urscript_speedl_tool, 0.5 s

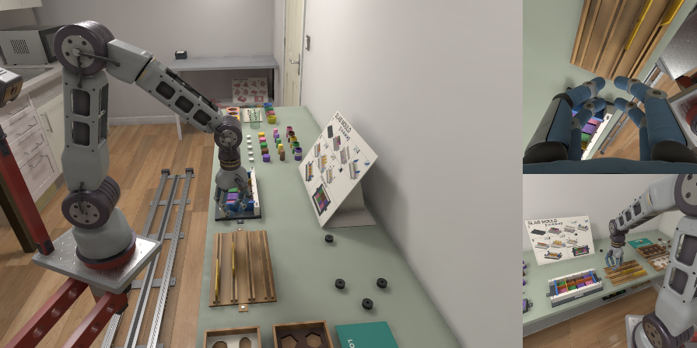R -91 590 807, 0 100 0, -86 0 -51, 12, tips 18 -14 147, 18 14 146, -18 14 146, -18 -14 146. Base. Camera 708, -1 50 86, 100 1 0

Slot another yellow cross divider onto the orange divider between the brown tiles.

speedl(in_tool([0.161, 0.084, 0.040, -0.01, 0.01, 0.72]), a=5)
rq_move(231)
set_thumb([0.000, 0.000, 0.000])
set_index([0.000, 0.000, 0.000])
set_middle([0.000, 0.000, 0.000])
set_ring([0.000, 0.000, 0.000])
set_base([0.000, 0.000, 0.000])
